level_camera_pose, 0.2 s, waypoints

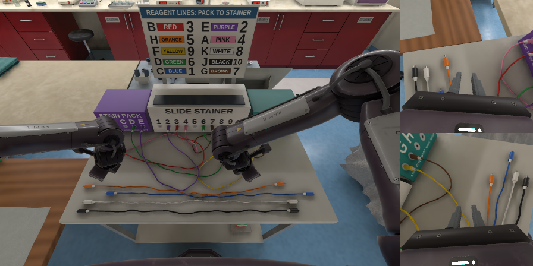R 199 599 317, 47 84 27, 40 7 -91, 24. L -372 600 315, -51 84 20, 29 -5 96, 24. Base. Head 0 50. Camera 663, 0 77 64, 100 0 0
R550650329547584527540507409024 L407650329449584520529495596024 B500500500 E500500

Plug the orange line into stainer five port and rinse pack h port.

R562652322554583515525502403024 L403653322444583507511498599024 E501500
